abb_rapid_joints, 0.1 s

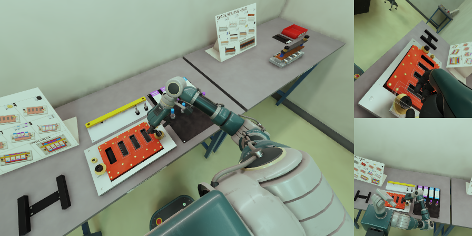R joints 22 39 -25 106 79 -90 -60, 428 -129 974, -1 0 -100, -10 100 0, 20, tips 16 23 107, 17 71 107, 6 45 65, -10 41 58, -22 41 52. Torso joints 831. Base. Head -30 56. Camera 115 -40 1540, 48 -28 -83, -50 -87 0
MoveAbsJ [22.0,39.2,-24.7,106.2,79.1,-89.7,-59.8], vmax, fine, tool0;
g_MoveTo 19.8;
Set_thumb [16.4,22.8,106.6];
Set_index [17.3,70.6,107.1];
Set_middle [6.1,44.6,64.9];
Set_ring [-9.9,41.4,57.9];
Set_little [-21.6,41.0,52.5];
Set_torso [831.4];
Set_base [0.0,0.0,0.0];
Set_head [-29.9,56.1];

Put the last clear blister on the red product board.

MoveAbsJ [25.0,33.5,-29.0,106.3,75.1,-89.0,-54.3], vmax, fine, tool0;
g_MoveTo 4.7;
Set_thumb [17.1,26.3,105.9];
Set_index [17.8,67.0,106.0];
Set_middle [6.1,44.7,64.9];
Set_ring [-10.4,41.0,58.5];
Set_little [-21.3,41.0,52.4];
Set_base [-0.2,0.2,0.0];
Set_head [-29.7,56.0];
